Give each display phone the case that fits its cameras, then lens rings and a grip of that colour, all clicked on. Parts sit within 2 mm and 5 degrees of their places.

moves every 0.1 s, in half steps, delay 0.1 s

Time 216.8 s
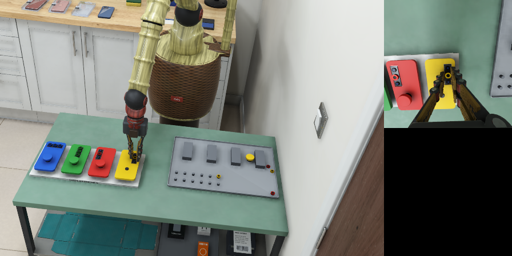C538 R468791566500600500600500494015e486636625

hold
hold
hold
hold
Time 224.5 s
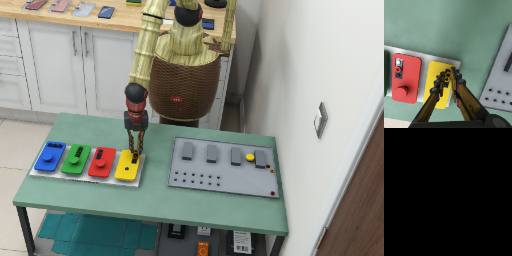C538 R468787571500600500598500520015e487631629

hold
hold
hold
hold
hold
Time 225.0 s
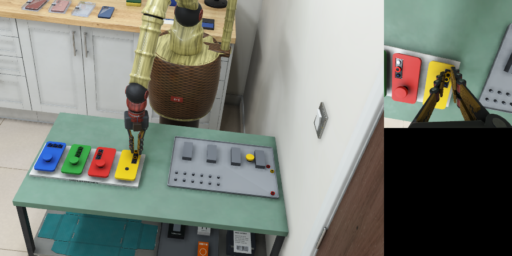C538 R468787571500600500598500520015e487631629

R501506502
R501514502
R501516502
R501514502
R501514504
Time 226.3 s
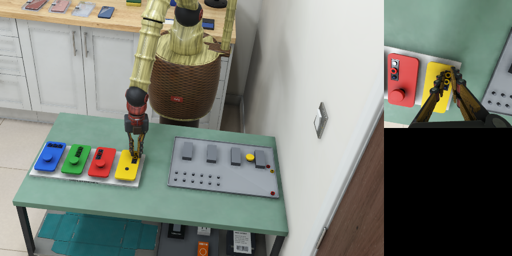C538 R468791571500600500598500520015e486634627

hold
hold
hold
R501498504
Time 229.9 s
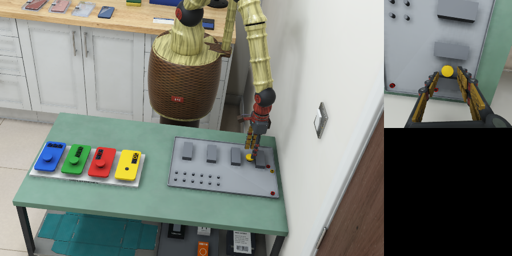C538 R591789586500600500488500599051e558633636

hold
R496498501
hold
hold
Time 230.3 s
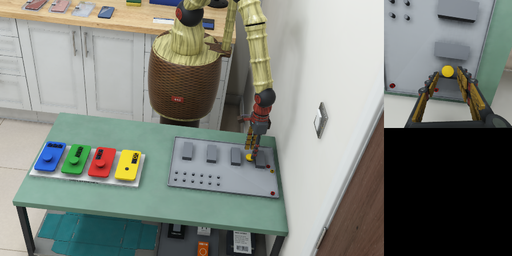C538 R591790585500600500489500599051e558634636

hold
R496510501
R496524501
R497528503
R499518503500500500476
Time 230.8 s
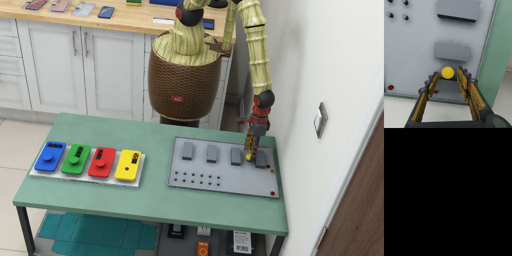C538 R590793585500600500489500599051e559637634

R498508501
hold
R499498503
hold
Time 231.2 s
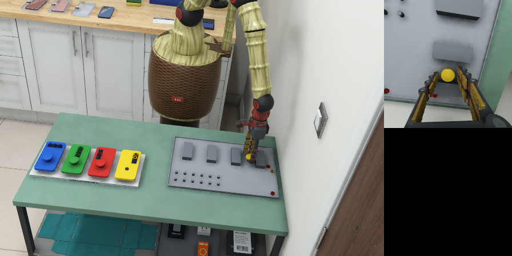C538 R590796585500600500489500599050e559638634

hold
hold
hold
hold
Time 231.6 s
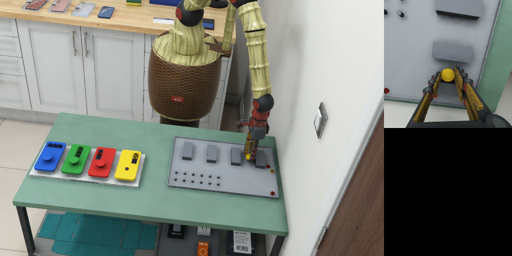C538 R591796585500600500489500599037e559638634

hold
hold
hold
R499494503
hold
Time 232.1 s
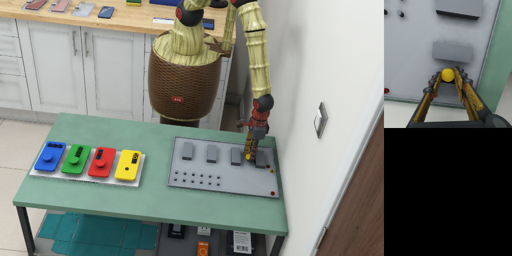C538 R591796585500600500489500599036e559638634

hold
hold
R499482503
R494462502
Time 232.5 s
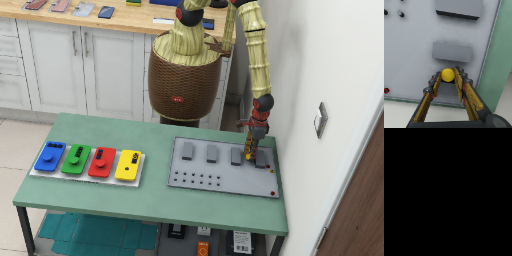C538 R591795585500600500489500599036e559638634

R480434498499504498500
R460422492500508500500
R431434482500516500500
R407460478500520500500
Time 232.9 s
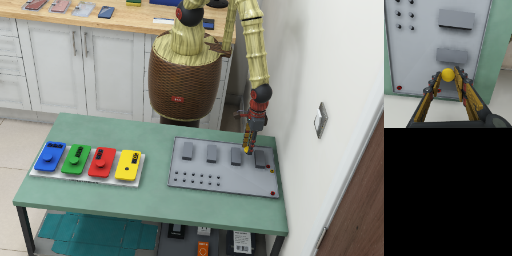C538 R583781583500600499494501600036e552627638

R392484472500524500500
R390494470501524502500
R390498472501524502500
R390498472501524502500
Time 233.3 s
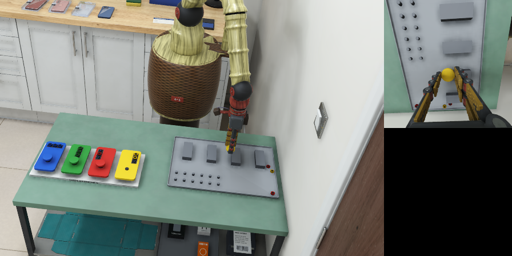C538 R561780577501600500512500599036e539625634

R390496472499526503500
R390496470499526503500
R390496472499524503500
R390496470500524500500
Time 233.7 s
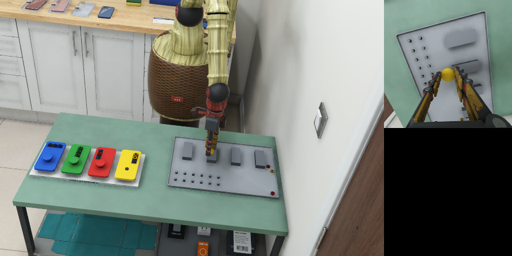C538 R541780572501600500527500596036e529624632

R390498470500524500500
R390498472499524503500
R390498472499524503500
R390496472499524503500
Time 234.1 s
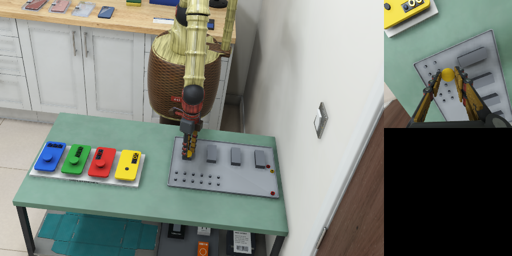C538 R515780564501600500546500589036e514626628

R390496472501526502500
R390496470501526502500
R390496470501524502500
R390498472498524501500
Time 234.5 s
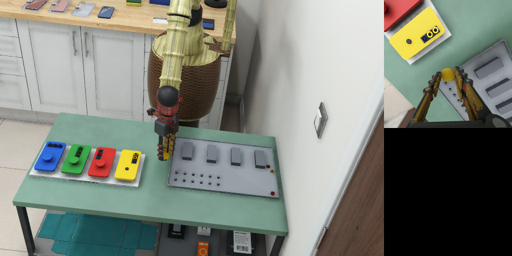C538 R492780558501600501561499579036e501630625

R392498472498524501500
R392500472499524503500
R400508476499522503500
R411512478499520503500
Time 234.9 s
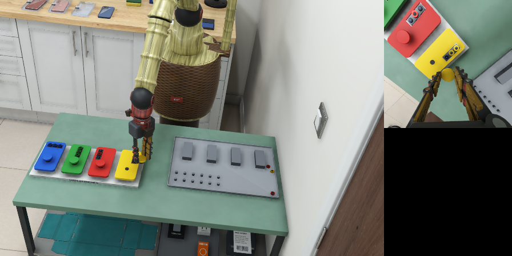C538 R473780553501600500572499569036e492633623

R439516486501514502500
R466516492499508503500
R489508497
hold
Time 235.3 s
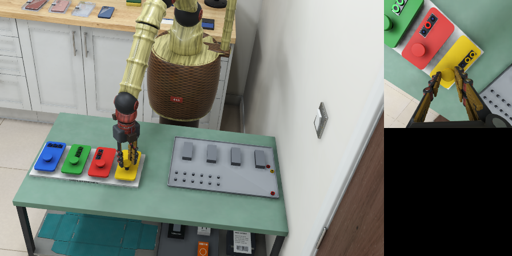C538 R461785550500600500578500562036e484640621

R503496501500500500500
hold
hold
hold
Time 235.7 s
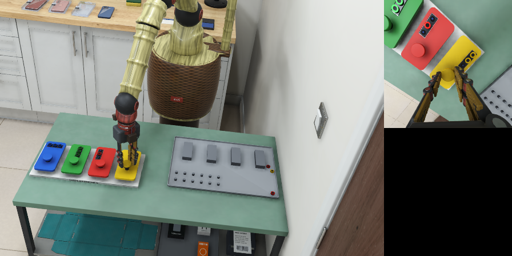C538 R461785550500600500578500562036e484640620

hold
R503494501
hold
hold
hold
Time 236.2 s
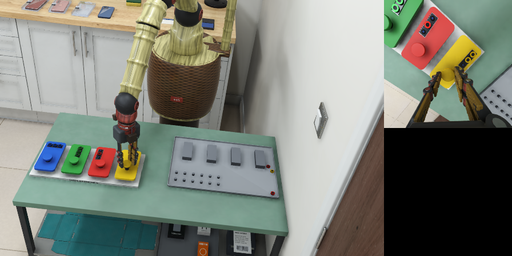C538 R461784549500600500578500562036e484640620

R501504504
R503510503
R503514503
R500512500
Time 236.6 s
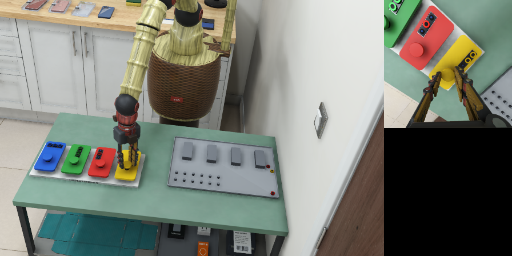C538 R462787550500600500578500562036e484641620

R501512502
R502512506
R502516508
R503520510
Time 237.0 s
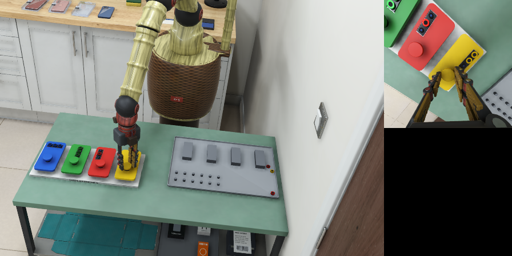C538 R462788549500600500578500562036e484642619

R503522510
hold
hold
R502510506
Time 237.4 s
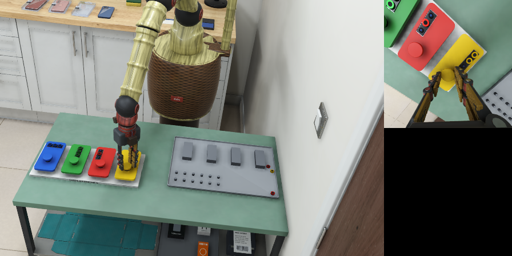C538 R462788550500600500578500562036e484643619

R503502503500500500510
R503500503
hold
hold
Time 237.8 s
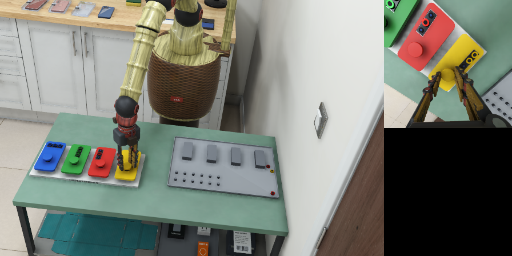C538 R462788549500600500578500562039e484643619

hold
R499494504
R499492504
R501480502
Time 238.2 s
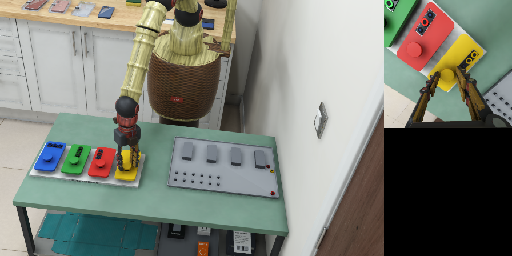C538 R462788550500600500578500562046e484642619

R505464503500498500529
R532454509500486500500
R562456518500472500500
R585470523500464500500
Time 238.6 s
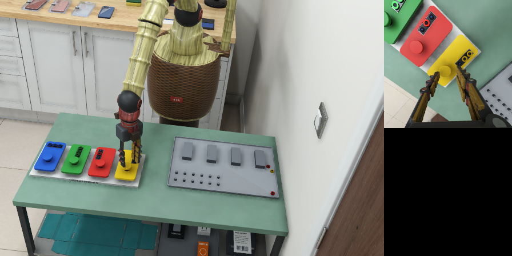C538 R466782551500600500574500567046e486638621

R592484525500462500500
R592496525502460499500
R591496523502460499500
R590496524500460500500
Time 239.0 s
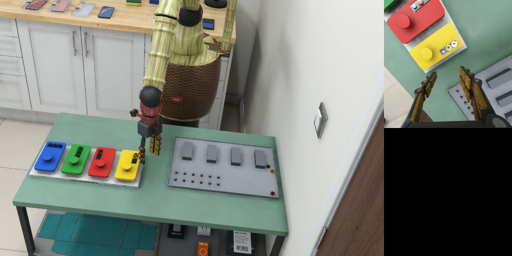C538 R485779555499600500552500585066e496631624

R590498526499460498500
R590496526499460498500
R590496526501460497500
R588498526502460499500
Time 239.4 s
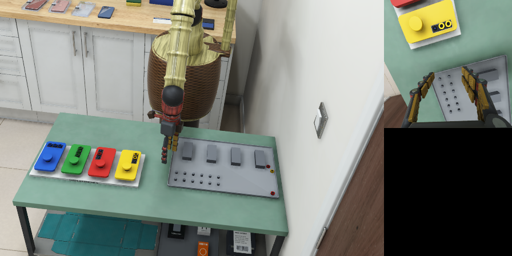C538 R506779561500600500522500598075e509627627

R588498524500460500500
R588496524499460498500
R590496524499460498500
R588498526501460497500
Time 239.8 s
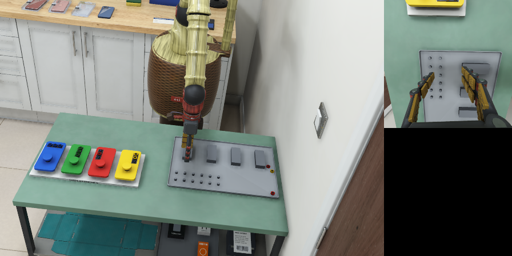C538 R523779565499600500496500600075e517626629

R588496526501460497500
R588496524499460498500
R590496524499460498500
R590498526500460500500
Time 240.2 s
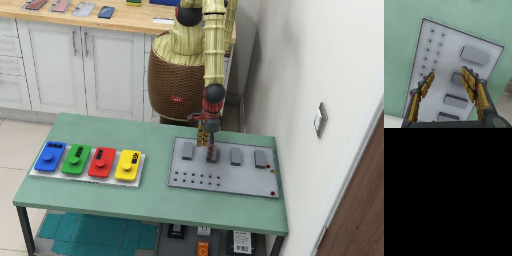C538 R542779569500600500468500595075e527625631

R590496524502460499500
R588496526501460497500
R588496524499462498500
R588496524499462498500
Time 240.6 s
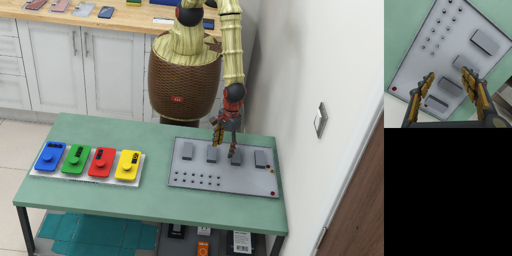C538 R561779574499600500442500581075e538625633

R588496524499460498500
R588498524499460498500
R588502526499460498500
R590506524502460499500
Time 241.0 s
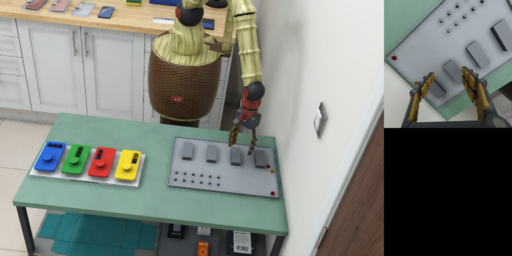C538 R580779579499600500421500561075e548626636

R588514524502460499500
R581530522499464498500
R567544520499470498500
R542544514499480498500
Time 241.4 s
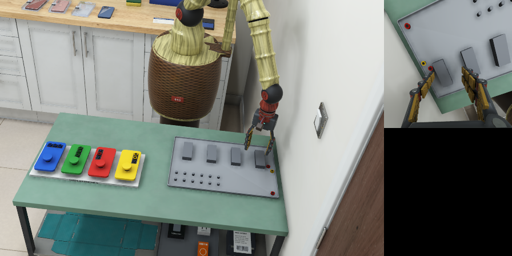C538 R598784583499600500407499538075e559631637

R517534507
R501516504
hold
R496494501499500498500
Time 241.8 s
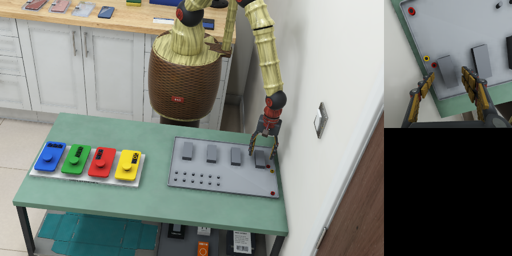C538 R602791584500600500405500532075e564637636

hold
hold
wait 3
R497496503
hold
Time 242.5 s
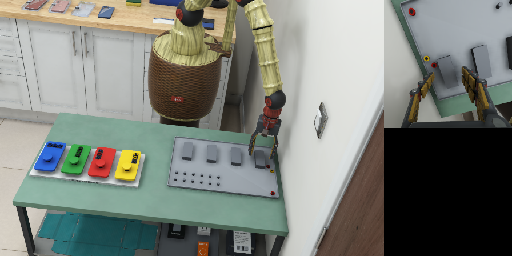C538 R602791584500600500405500532075e564637636

hold
hold
R498516501
R498534501
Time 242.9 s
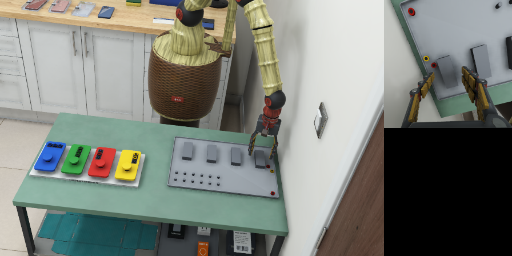C538 R601792584500600500405500532075e564638636

R497538503
R500522500
R499510503
hold
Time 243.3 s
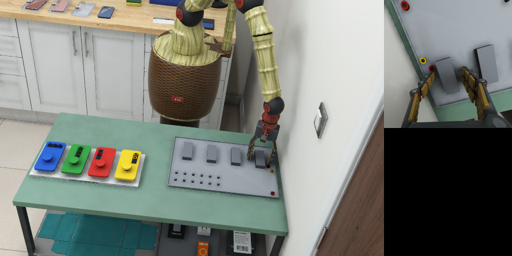C538 R601798584500600500405500532075e565642634

R499498503
hold
hold
hold
R494496496
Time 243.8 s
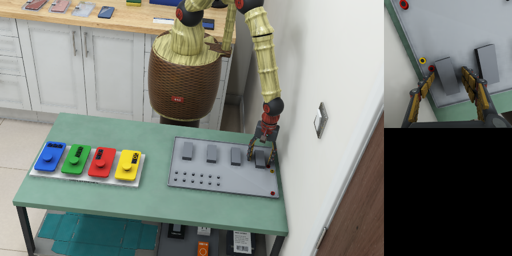C538 R601799584500600500405500532075e566643633

R493496490
R493496485
R495496485
R493496483
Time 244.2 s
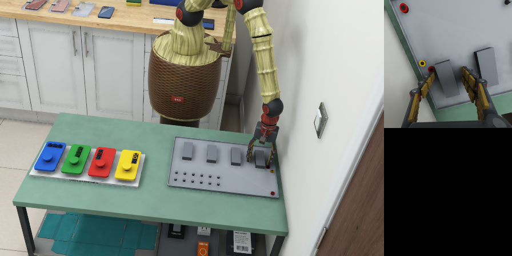C538 R600799582500600500405500532075e565644632

R493496485
R491496486
R491496486
R491496486
